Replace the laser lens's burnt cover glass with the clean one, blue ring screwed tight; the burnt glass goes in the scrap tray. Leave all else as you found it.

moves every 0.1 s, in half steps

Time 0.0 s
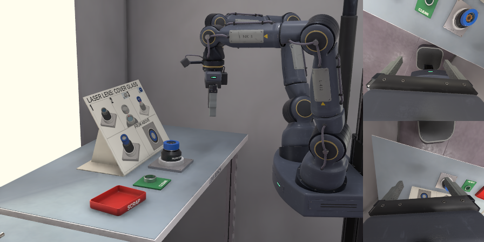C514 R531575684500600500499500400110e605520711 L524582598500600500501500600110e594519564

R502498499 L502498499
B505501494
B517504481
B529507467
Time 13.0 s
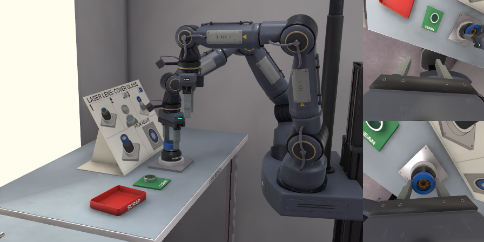C514 R491625645500600500444500583057e557533671 L506581586500600500511500599064e579519560

R501500502500500500490
R501500502500500500490
R501500502500482500490
R501500502500448500500
R501500502500416500500
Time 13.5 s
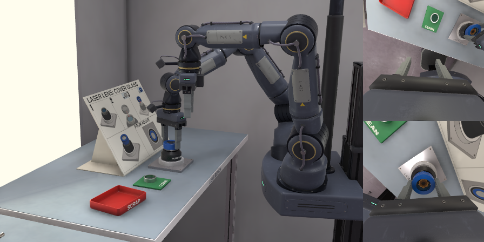C514 R491625645500600500426500567057e556533672 L506581586500600500511500599064e579519560

R501500502500394500500
R501500502500380500500
R503500501500376500500
R503500501500378500500
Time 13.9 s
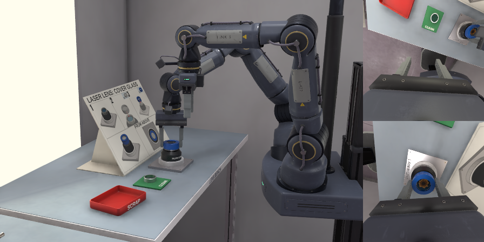C514 R491625645500600500401500489057e554534678 L506581586500600500511500599064e579519560

R503500501500374500500
R503500501500376500500
R503500501500376500500e483516536
R503500501500376500500
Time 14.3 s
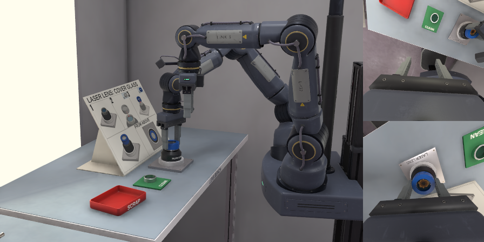C514 R491625645500600500447500415057e551536685 L506581586500600500511500599064e579519560

R503500501500378500500
R503500501500378500500
R503498501500378500500
R503498501500378500500
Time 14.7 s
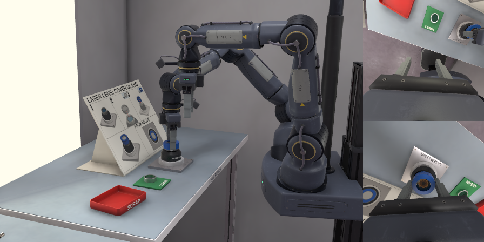C514 R491625645500600500531500405057e549539690 L506581586500600500511500599064e579519560

R503498501500376500500
R503498501500374500500e482524528
R503498501500376500500
R503498501500376500500
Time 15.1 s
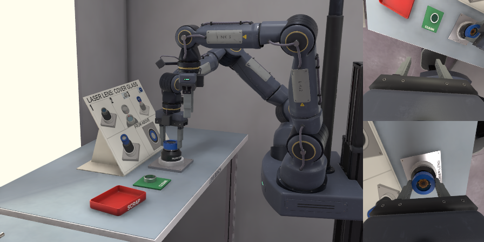C514 R491625645500600500594500466057e546543696 L506581586500600500511500599064e579519560

R503498501500376500500
R501498502500378500500
R501498502500376500500
R501498502500376500500e484528521
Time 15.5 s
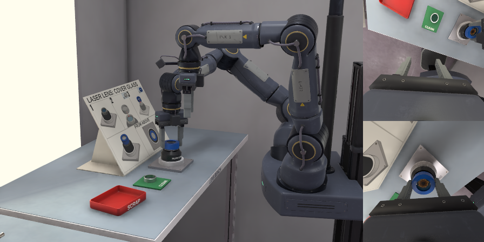C514 R491625645500600500591500541057e544548700 L506581586500600500511500599064e579519560

R501498502500376500500
R501498502501378502500
R501498502501376502500
R501498502500374500500e486530516
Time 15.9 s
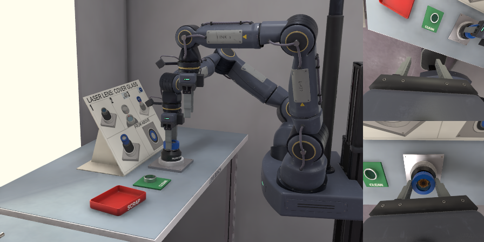C514 R491625645500600500515500599057e541553704 L506581586500600500511500599064e579519560

R501498502500374500500
R501498502500384500500
R501498502500400500500
R501498502501428502500
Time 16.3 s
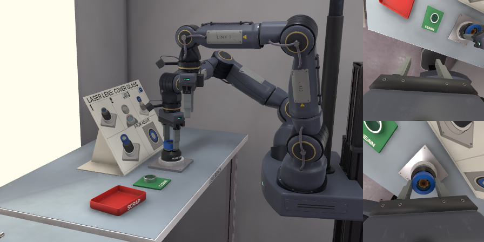C514 R491625645500600500441500581057e539557706 L506581586500600500511500599064e579519560

R501498502501466502500
R501498502500490500500
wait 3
R501498502500502500511
hold
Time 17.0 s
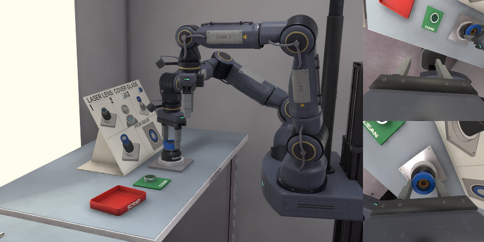C514 R491625645500600500434500575057e539558707 L506581586500600500511500599064e579519560

hold
hold
hold
hold
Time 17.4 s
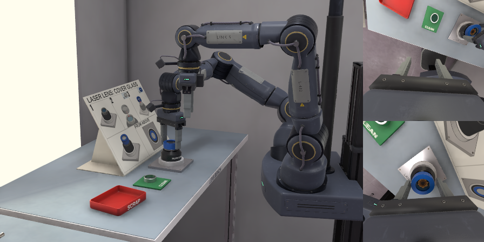C514 R491625645500600500434500575068e539558707 L506581587500600500512500599064e579519560

R504500499500518500500e498502501
R504500499500550500500
R503500501500584500500
R503498501501606502500
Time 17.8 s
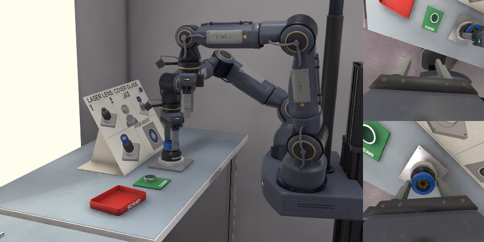C514 R491625645500600500471500596068e539557706 L506581587500600500511500599064e579519560

R502498499500618500500e510480488
R502498499500626500500
R502498499500622500500
R502496499500622500500
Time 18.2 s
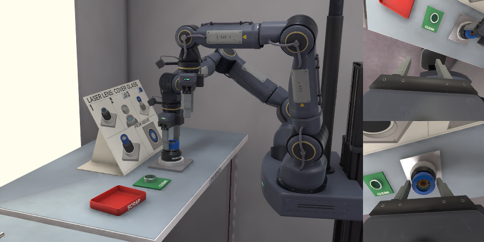C514 R491625645500600500547500588068e542551703 L506581586500600500511500599064e579519560

R503498501500622500500e510480486
R501498502500624500500
R503498501500622500500
R503498501500624500500
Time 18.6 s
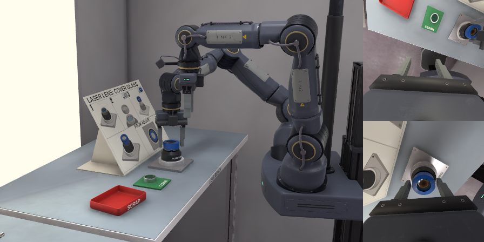C514 R491625645500600500600500508068e544547699 L506581586500600500511500599064e579519560

R503498501500622500500
R502500499500622500500e510484481
R502498499500624500500
R503498501500622500500
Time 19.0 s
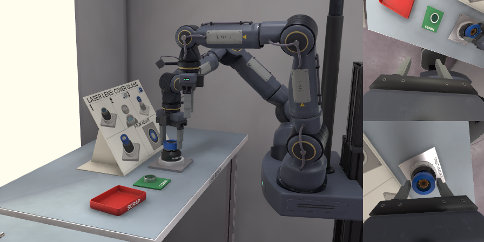C514 R491625645500600500577500436068e547542694 L506581586500600500511500599064e579519560

R503498501500624500500
R503500501500624500500
R502498499500622500500e511486477
R503498501500622500500
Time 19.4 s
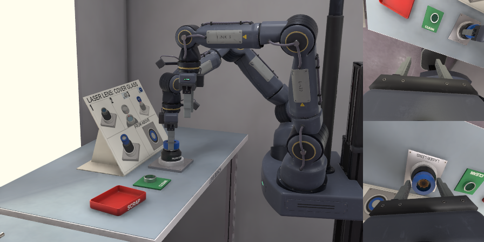C514 R491625645500600500500500400068e550539689 L506581586500600500511500599064e579519560

R503498501500624500500
R502498499500626500500
R502498499500622500500
R501498502501622502500
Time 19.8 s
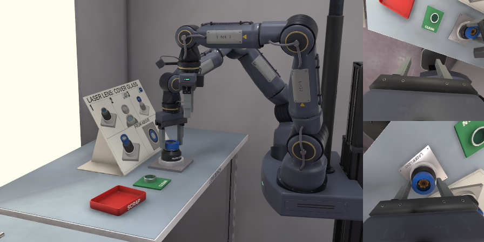C514 R491625645500600500415500447068e552536683 L506581586500600500511500599064e579519560

R501498502501622502500e510492475
R503498501498624501500
R503500501498624501500
R503500501500624500500
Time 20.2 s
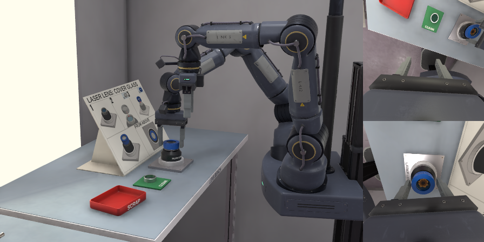C514 R491625645500600500402500522068e555534677 L506581586500600500511500599064e579519560

R502498499500614500500
R502498499500602500500
R503498501500572500500
R503500501500534500500
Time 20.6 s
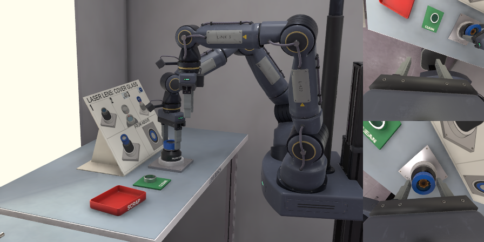C514 R491625645500600500443500582068e557533671 L506581586500600500511500599064e579519560

hold
R503498501
hold
R503498501500500500460
R503498501500500500460
R501498502500500500460
hold
